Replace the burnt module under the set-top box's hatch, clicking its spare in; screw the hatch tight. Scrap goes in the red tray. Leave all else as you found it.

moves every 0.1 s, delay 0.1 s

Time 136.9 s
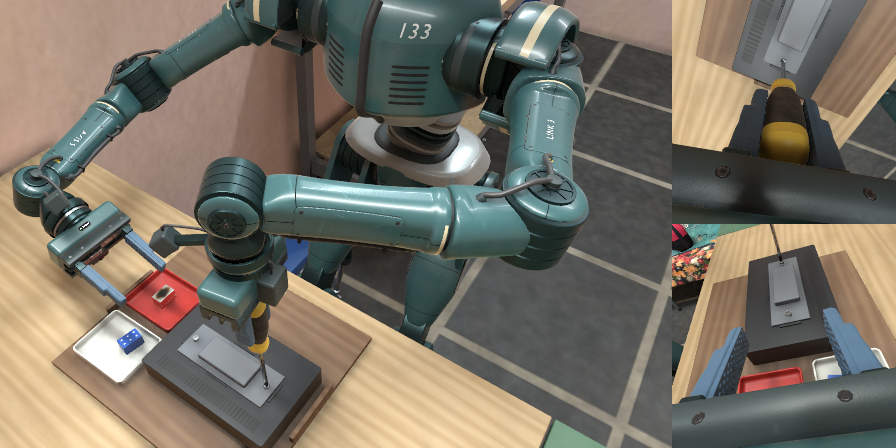C546 R431660372577537449445500417066e411640473 L477646344500600500557500582029e552600348

L502501501500555500500
L502501500499555499500
L502501500499555499500
L502501500499555499500
L502501499499555500500
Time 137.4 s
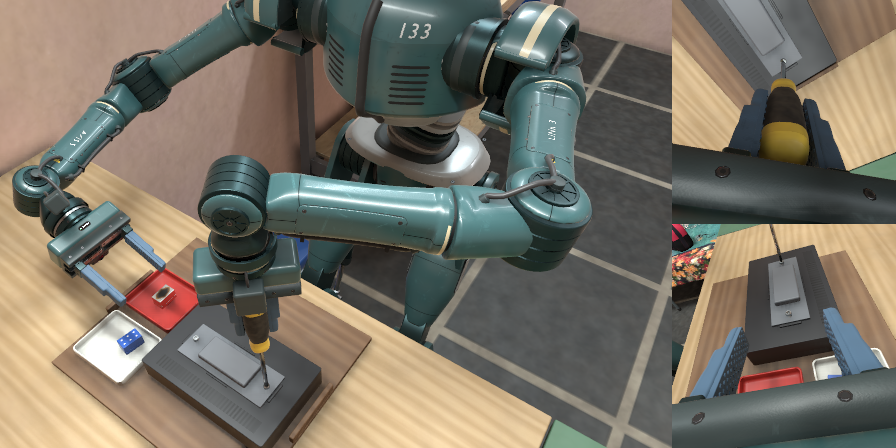C546 R431660373577537449445500417066e411640473 L478646345500600500600500497029e553601347

L502501499499555499500
L501501498499555499500
L501501498499555499500
L501501498499555500500
L501501498499551500500
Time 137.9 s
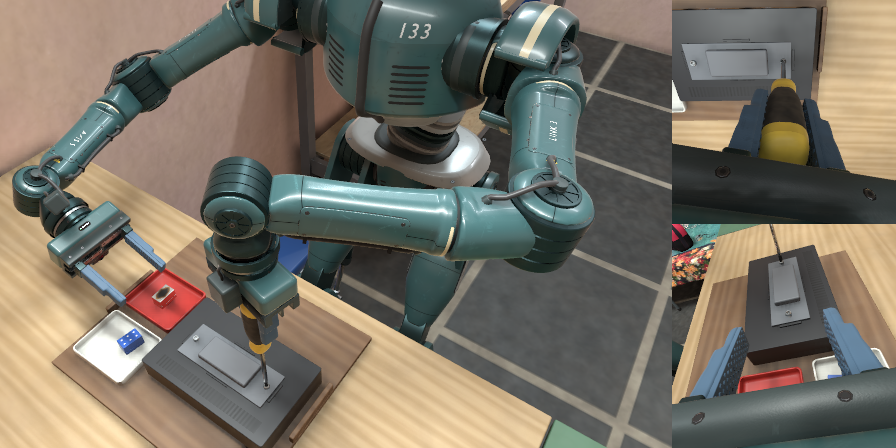C546 R431660372577537449445500417066e411640473 L479646344500600500551500414029e553601347

L500499498499532500500
L500496499500513500500
L500492500
L500490500499496500500e499491500
L499493501500477500500e499492501
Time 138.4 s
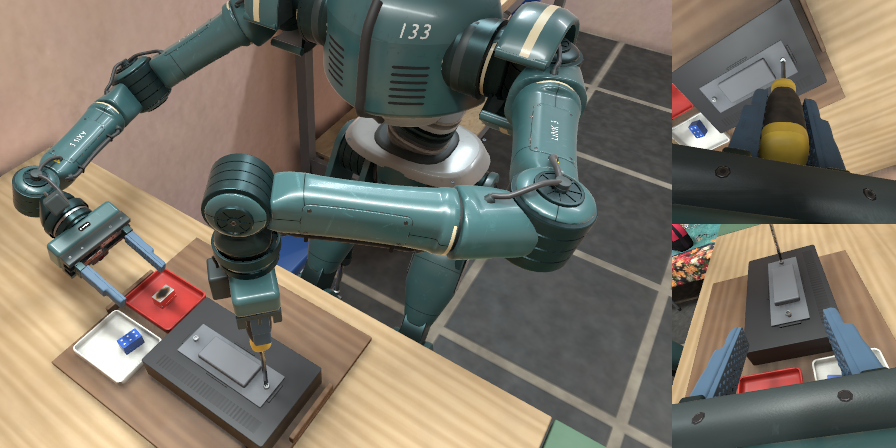C546 R431660372577537449445500417066e411640473 L479644344500600500526500403029e553599347

L499497502500457500500
L499501502500447500500
L498498501500446501500
L499500501501446501500
L498500501501445501500
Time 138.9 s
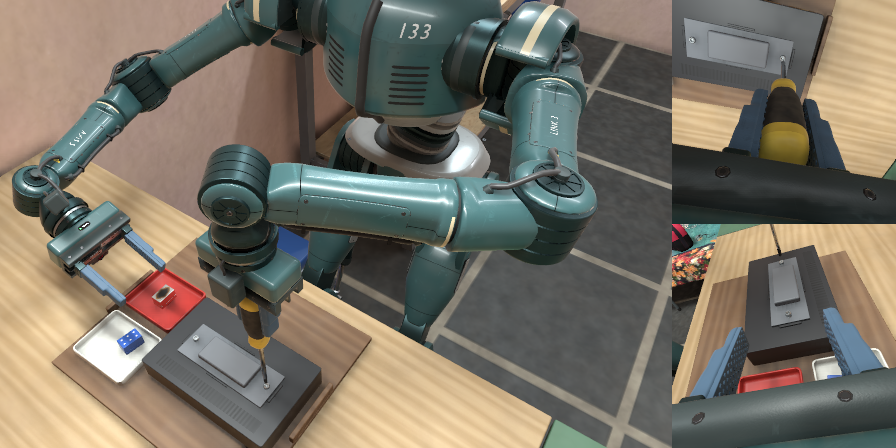C546 R431660372577537449445500417066e411640473 L478643344500600500591500459029e553598348

L498500501501445500500
L498500501500445500500
L498499500500445500500
L498499499500445501500
L499500498500445501500
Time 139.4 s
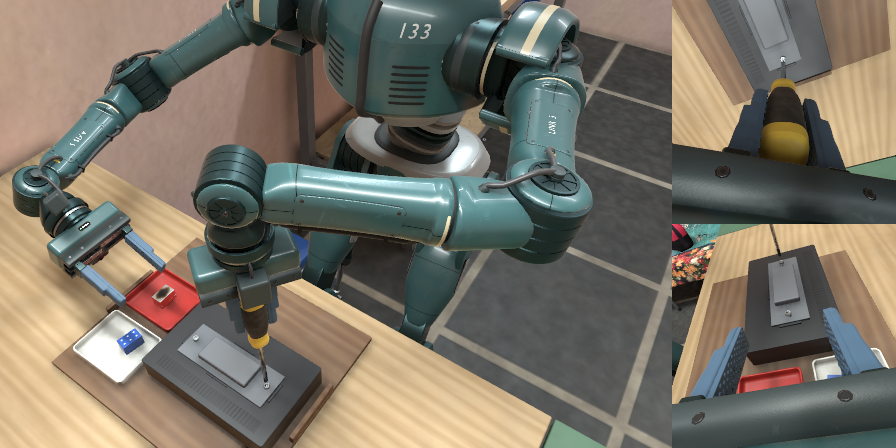C546 R431660372577537449445500417066e411640473 L477643345500600500584500555029e552598348

L499500498500445500500
L499500499501445500500
L499500499500445500500
L500500498500445500500
L500499498500445500500
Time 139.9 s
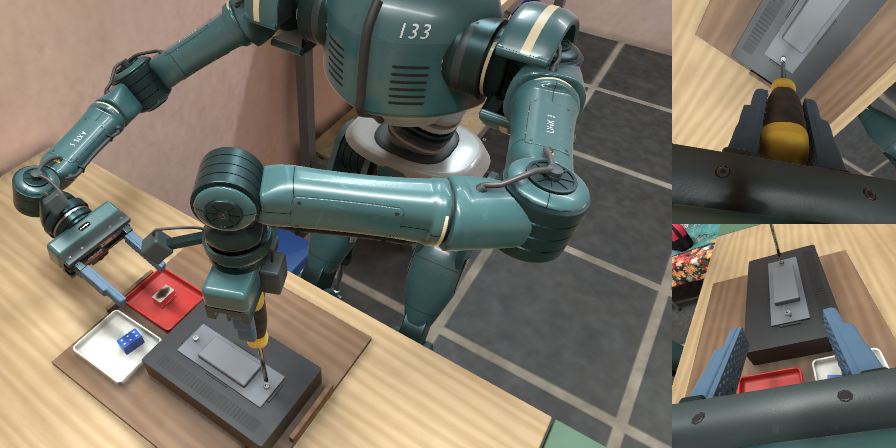C546 R431660372577537449445500417066e411640473 L477643344500600500499500600029e551598348

L501499498500445501500
L501500498500445501500
L501500498500445500500
L501500499501445500500
L501499500501445500500
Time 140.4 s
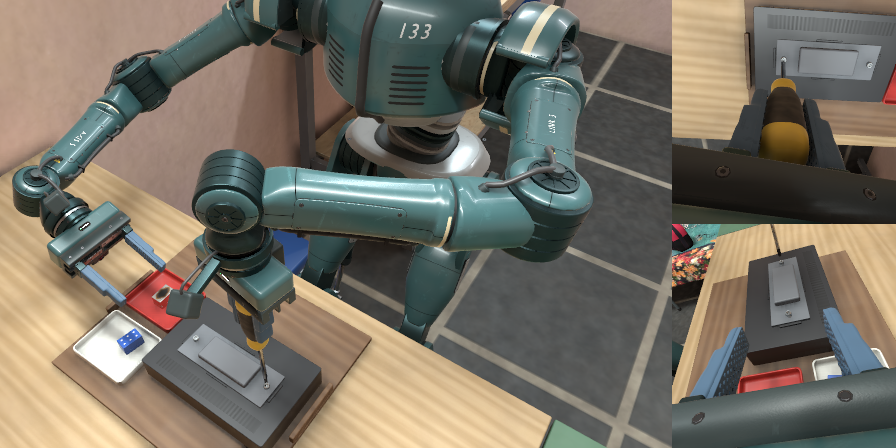C546 R431660372577537449445500417066e411640473 L477643343500600500415500553029e552597348

L502500499500445500500
L502500499500445500500
L502500500500449500500
L501499500500468500500
L501499500500488500500
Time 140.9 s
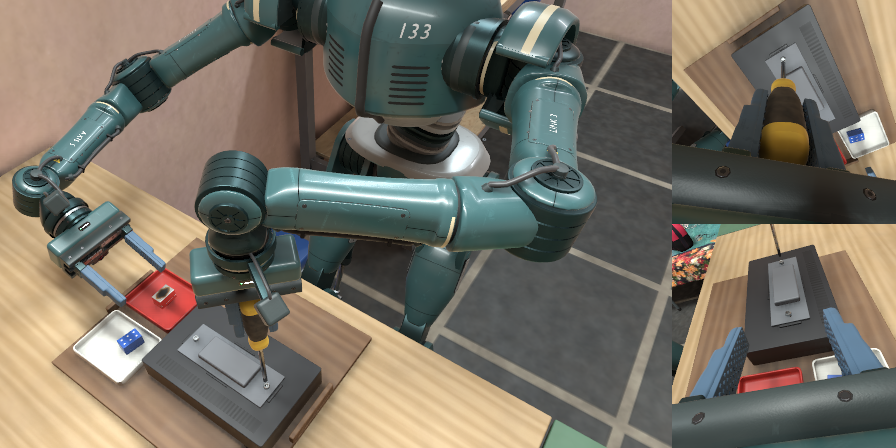C546 R431660372577537449445500417066e411640473 L478643343500600500405500470029e553597348

hold
hold
L499504501500500500500
L499507501
L500508500
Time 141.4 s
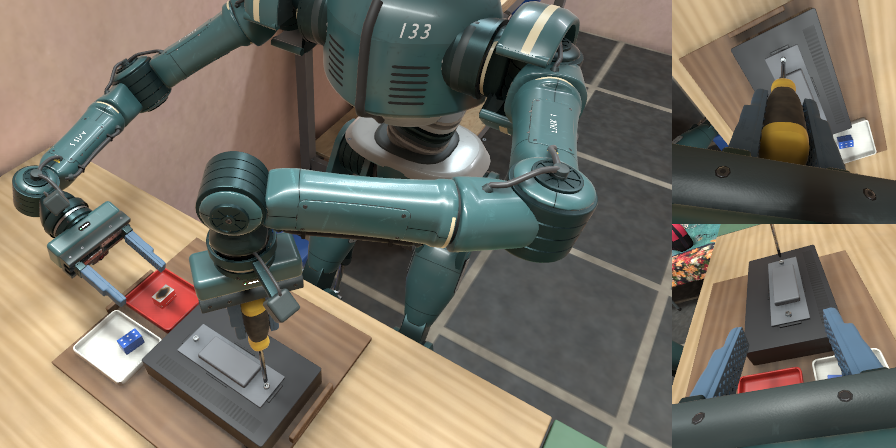C546 R431660372577537449445500417066e411640473 L478644343500600500405500468029e553598348

L500507500500503500500
L499505500500522500500
L498502500500542500500
L498501500500553500500
L499501501500555500500
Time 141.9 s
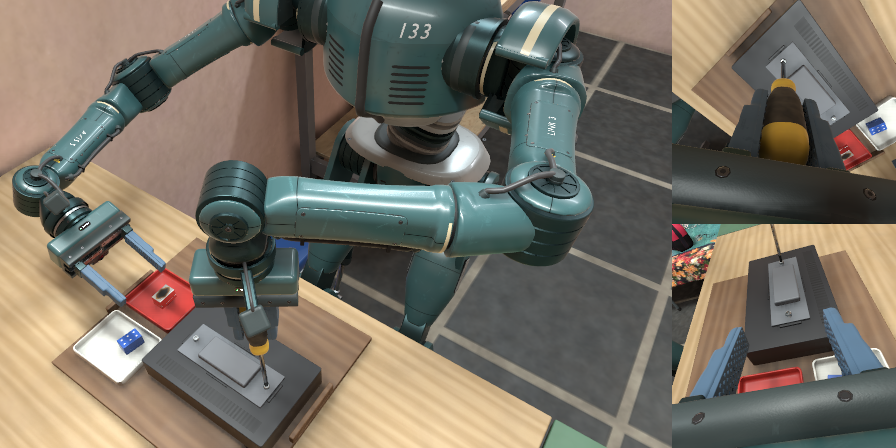C546 R431660372577537449445500417066e411640473 L478646343500600500402500517029e552599348

L499501501500555500500
L499501501500555500500
L499501501500555499500
L499501502500555499500
L500501502500554499500
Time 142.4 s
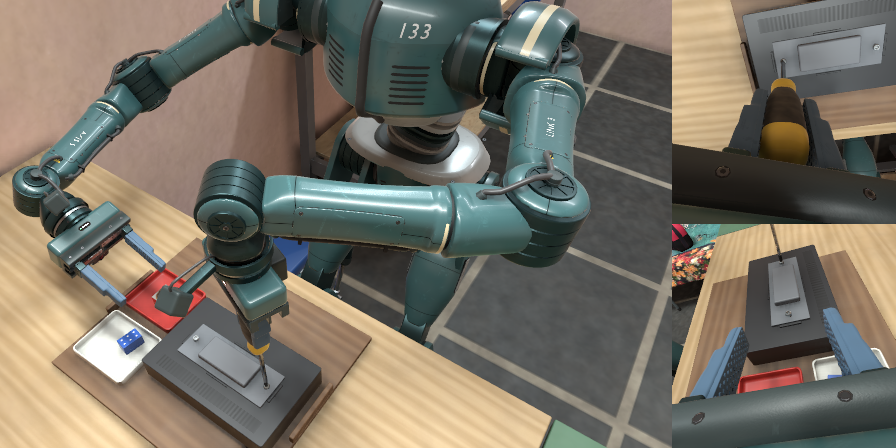C546 R431660372577537449445500417066e411640473 L477646343500600500462500592029e551599348

L500501502500555500500
L501501501500555500500
L501501501500555499500
L501501501500555499500
L501501501499555499500
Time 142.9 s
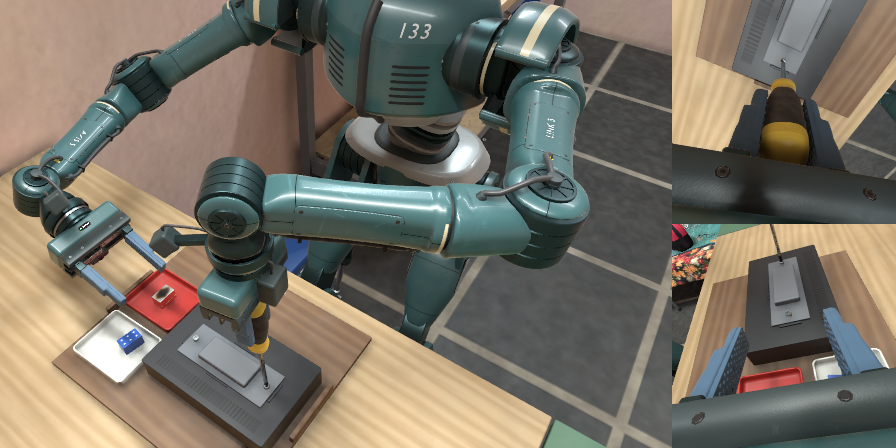C546 R431660373577537449445500417066e411640473 L477646344500600500557500582029e552600348

L502501501499555500500
L502501500500555500500
L502501500500555499500
L502501500499555499500
L502501500499555500500
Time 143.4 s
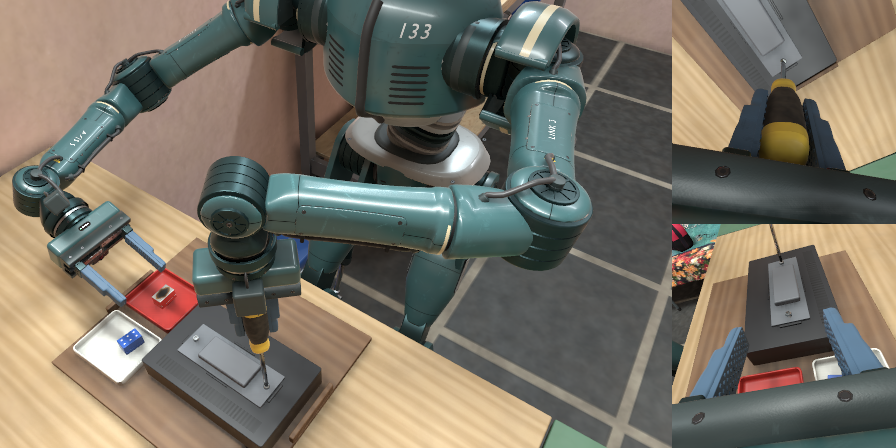C546 R431660372577537449445500417066e411640473 L478646345500600500600500497029e552600348

L502501498500555500500
L501501498499555499500
L501501498499555500500
L501501498499555500500
L501501498499551500500
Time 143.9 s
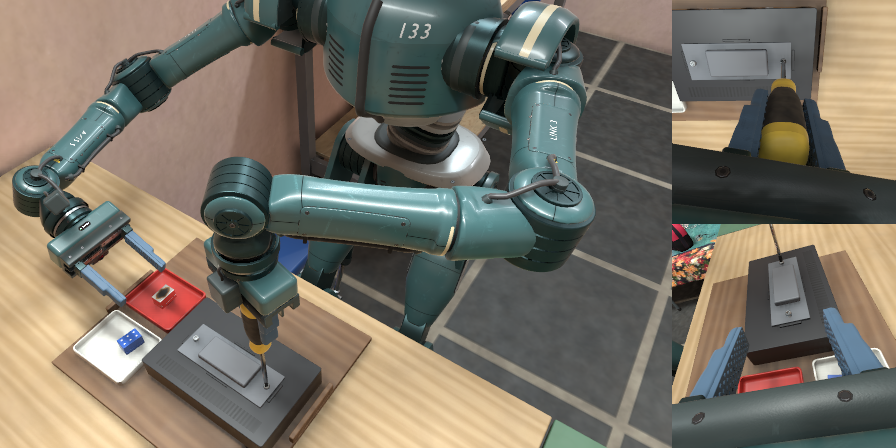C546 R431660373577537449445500417066e411640473 L479646344500600501551501414029e553601347

L500499499499532500500
L500496499500512500500
L500492500
L500490500500497500500
L499493501499478500500
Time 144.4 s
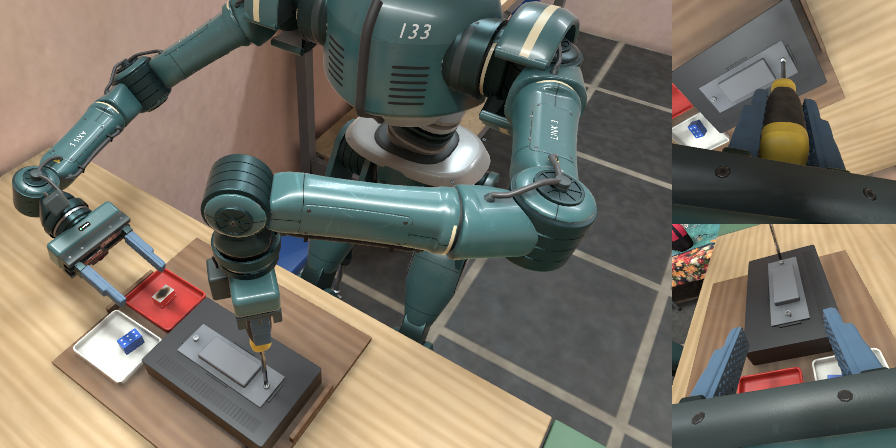C546 R431660372577537449445500417066e411640473 L479644344500600500526500403029e553600347

L499497501500457500500
L499499502500447500500
L499500501501446501500
L498500501500446501500
L498500501500445500500e498496501
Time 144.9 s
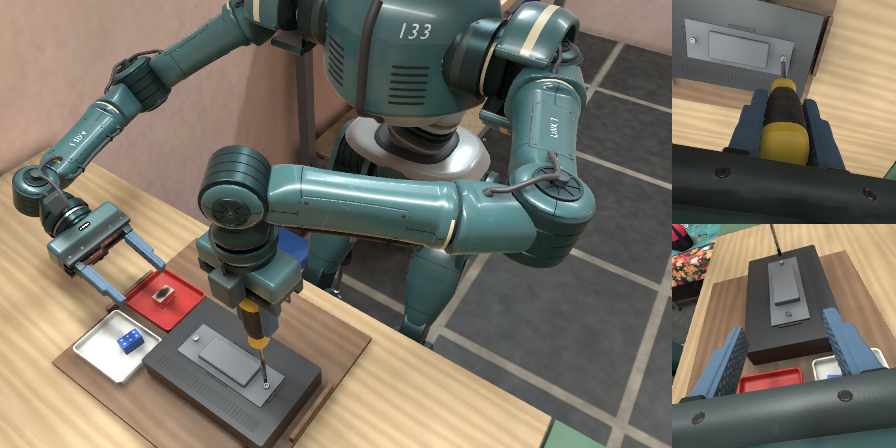C546 R431660372577537449445500417066e411640473 L478643344500600500591500459029e553599348

L498500501500445500500
L498499500501445501500
L498500500501445501500
L499500499500445500500
L499500499500446500500
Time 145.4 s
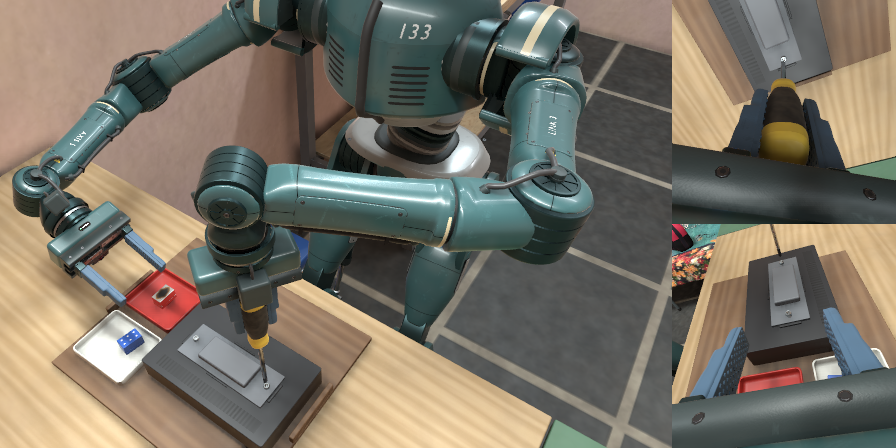C546 R431660372577537449445500417066e411640473 L477643344500600500584500555029e552598348

L499499499500446501500
L499500499500445501500
L499500498500444500500
L499500498501445500500
L500499498501445500500
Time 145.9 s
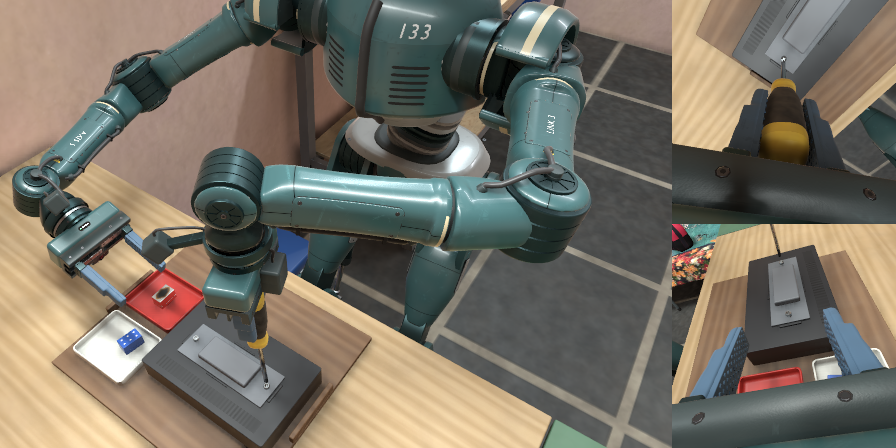C546 R431660372577537449445500417066e411640473 L477643344500600500499500600029e551598348

L501499498500445500500
L501500498500445500500
L501500499500445500500
L501500499500445500500
L502499499500445500500e503494500
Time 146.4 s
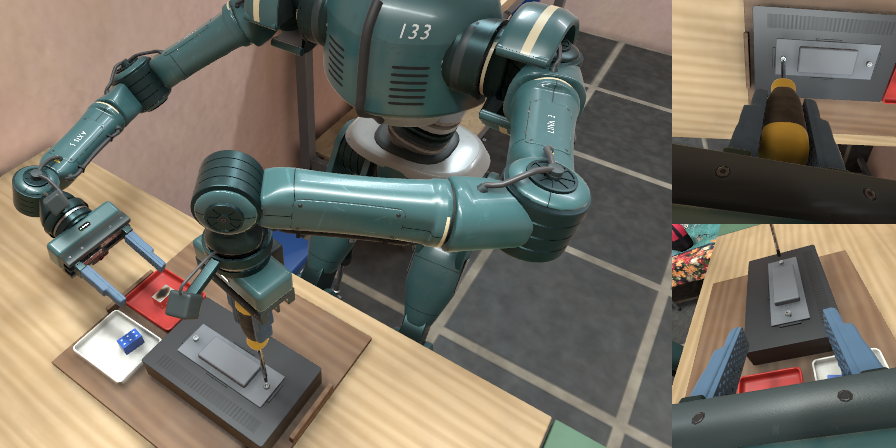C546 R431660372577537449445500417066e411640473 L477643343500600500415500553029e552598348

L502499499500445501500
L502499500500445501500
L501500500501449500500
L501500500501468500500
L500500500500487500500
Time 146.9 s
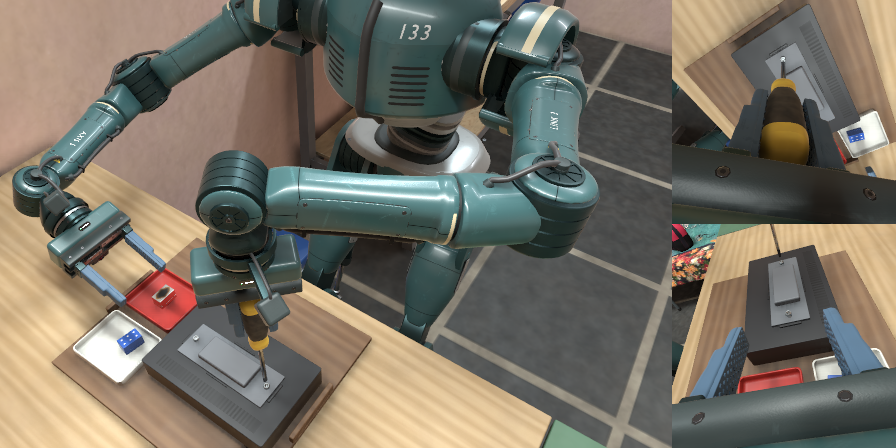C546 R431660372577537449445500417066e411641473 L478643343500600500405500469029e553596348

hold
hold
L500503500
L501507500
L501509500
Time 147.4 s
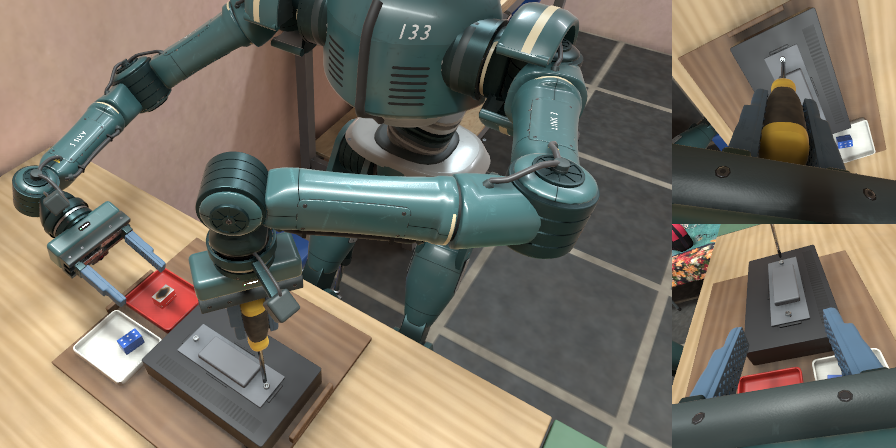C546 R431660372577537449445500417066e411641473 L478645343500600500405500467029e553597348

L500507500500504500500
L499504500500522500500
L498502500500542500500
L498501500500553500500
L498501501499555500500
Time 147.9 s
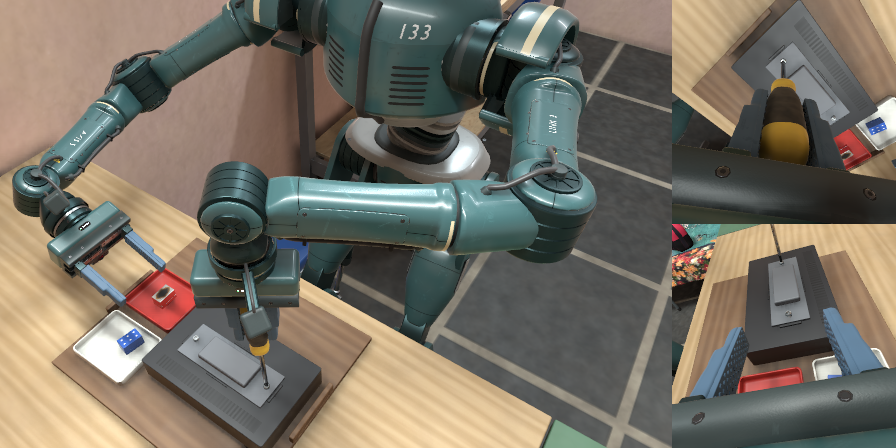C546 R431660372577537449445500417066e411641473 L478646343500600500401500517029e552598348

L499501501499555500500
L499501501500555499500
L499501501500555499500
L499501502500555499500
L500501502500555500500
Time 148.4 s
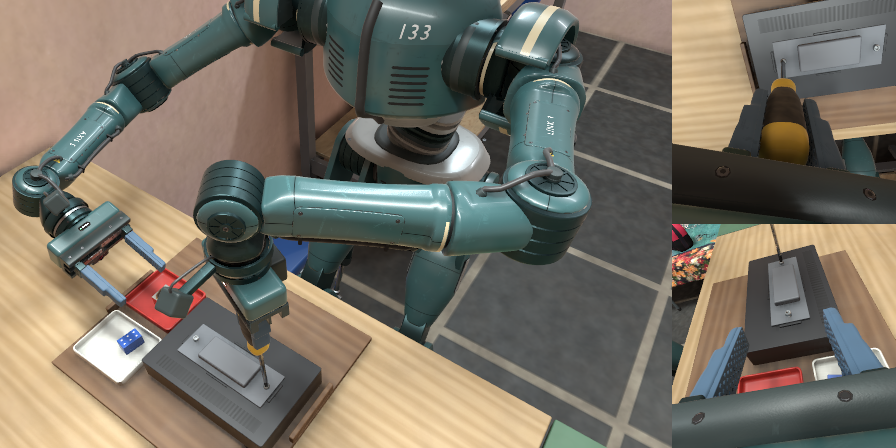C546 R431660372577537449445500417066e411641473 L477646343500600500461500592029e552599348

L501501502500555499500
L501501501500555499500
L501501501499555499500
L502501501499555499500
L502501501499555499500
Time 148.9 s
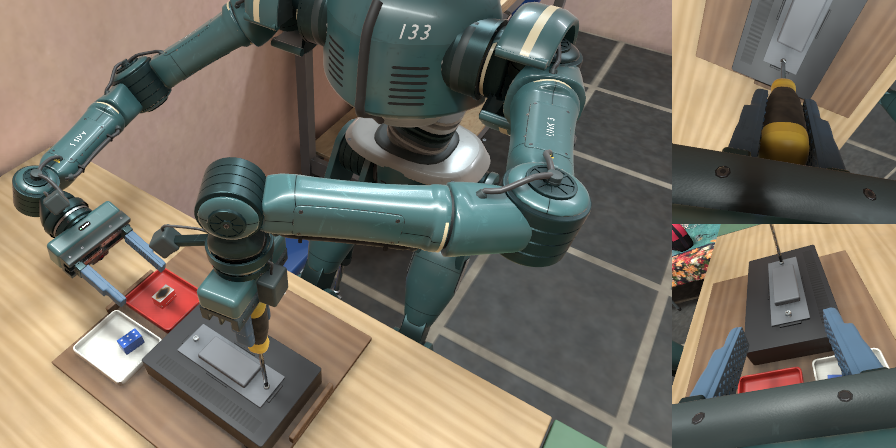C546 R431660373577537449445500417066e411641473 L477646344499600500557500582029e552599348

L502501500499555499500
L502501500499555499500
L502501500499555499500
L502501499499555499500
L502501499499554499500
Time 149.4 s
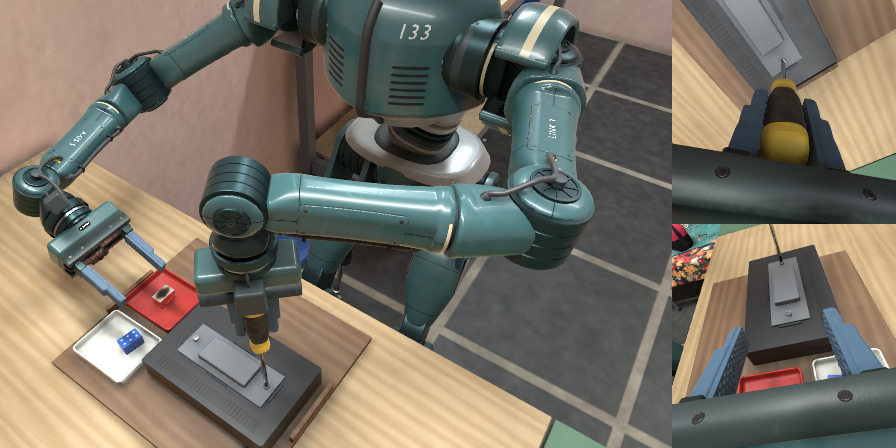C546 R431660373577537449445500417066e411641473 L478646345499600500600501496029e553600347

L502501499499554499500
L502501498499555499500
L501501498499555499500
L501501498499555500500
L501501498499551500500
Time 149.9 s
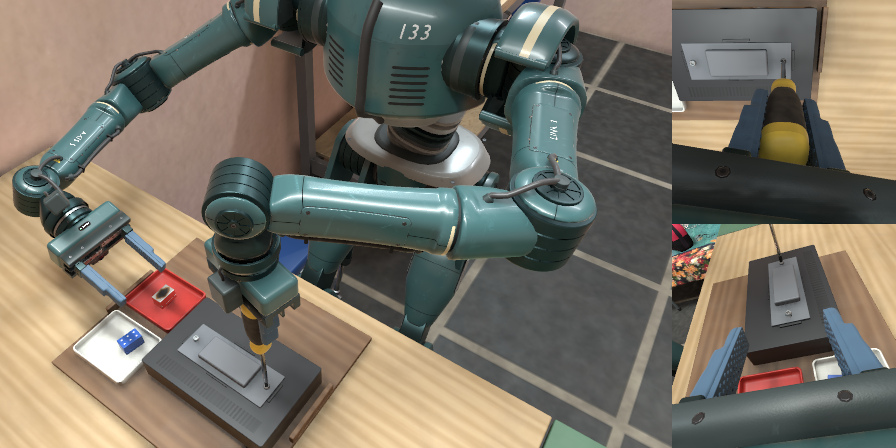C546 R431660373577537449445500417066e411641473 L479646344500600500552500414029e554600347

L500499498500533500500
L500496499500513499500
L500492500
L500490500499496500500
L499493501500478501500
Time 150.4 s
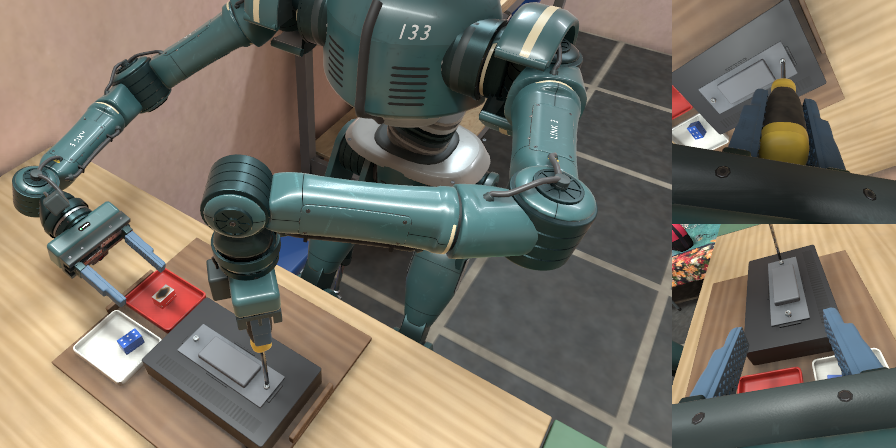C546 R431660372577537449445500417066e411641473 L479644344500600500526500403029e553599347

L499497501500457501500
L499499501500446500500e499494501
L499500501500445500500
L498500502501445501500
L498499501501445501500
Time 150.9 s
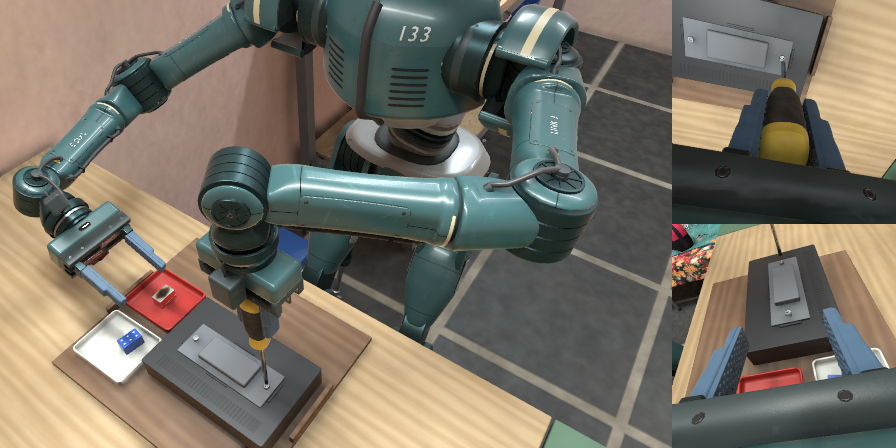C546 R431660372577537449445500417066e410641473 L478643344500600500592500460029e553598348

L498500501501445500500
L498500500500445500500
L498500500500444500500
L498499499500444501500
L499500499500445501500
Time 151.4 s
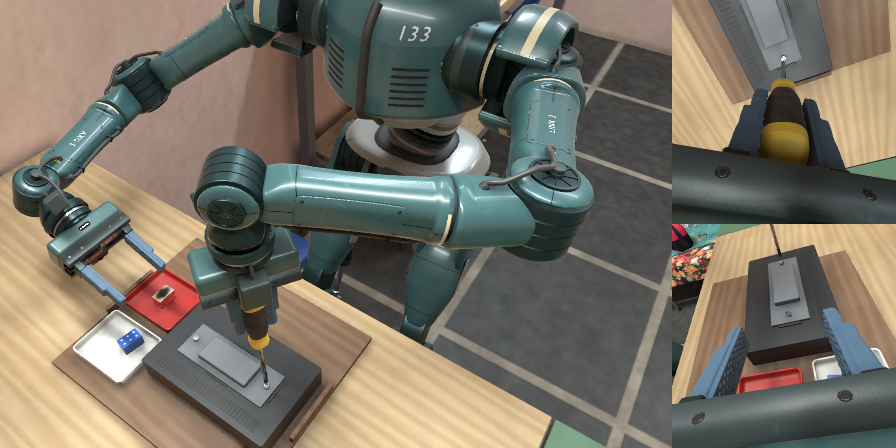C546 R431660372577537449445500417066e410641473 L477643344500600500583500556029e552597348

L499500499500445500500
L499500499501444500500
L499499499500444500500
L500500498500444500500
L500500498500449501500
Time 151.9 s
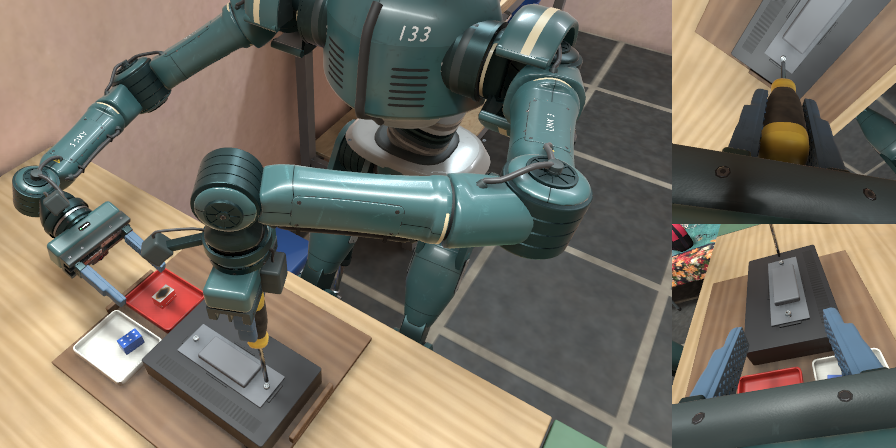C546 R431660372577537449445500417066e410641473 L477643344500600500496500600029e551597348

L500500498500467501500
hold
L500499500
L500499501500500500500
hold
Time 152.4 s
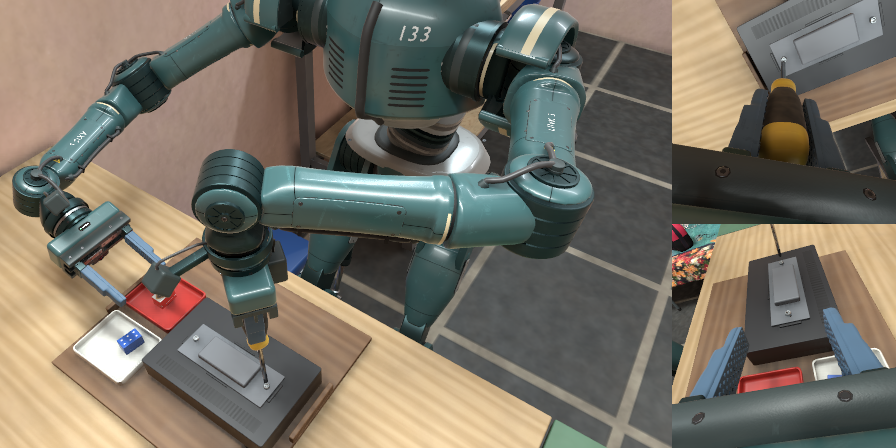C546 R431660372577537449445500417066e410641473 L477643343500600500468500595029e552596348

L500500500
hold
L500504500
L500507500
L500508500
L500507500500503500500
L500504501500521499500
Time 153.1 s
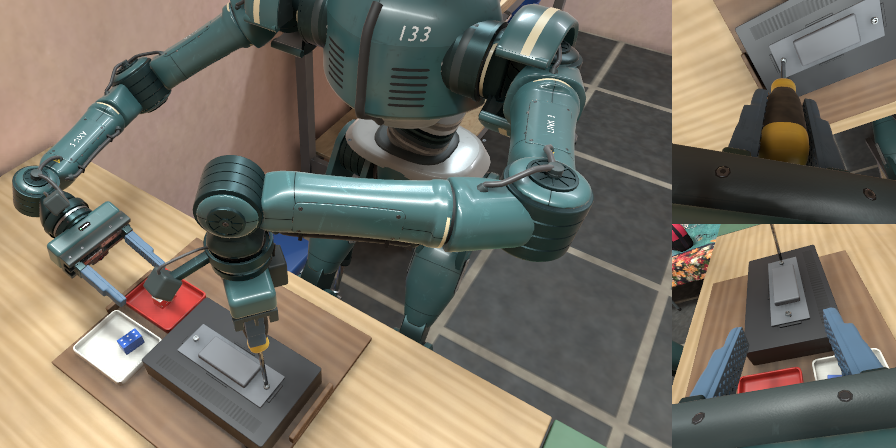C546 R431660372577537449445500417066e410641473 L477646343500600500468500595029e552598348

L500502501500542499500
L500501501500552499500
L501501501500554500500
L502501501500554500500
L502501501499554500500
